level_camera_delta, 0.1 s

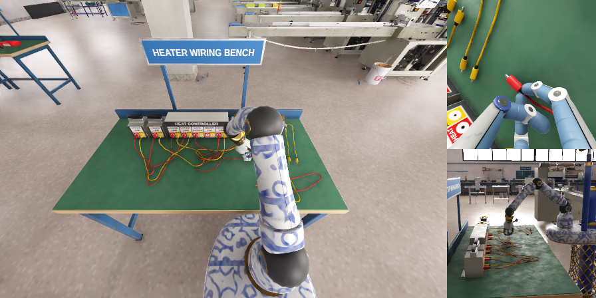R 159 686 547, 49 87 4, -87 49 -10, 16, tips 0 28 100, 9 5 144, -9 5 144. Base. Head 0 49. Camera 711, 0 75 66, 100 0 0

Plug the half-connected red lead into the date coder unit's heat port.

R532478500500490500485t500500500i493500497m506501497 B500500500
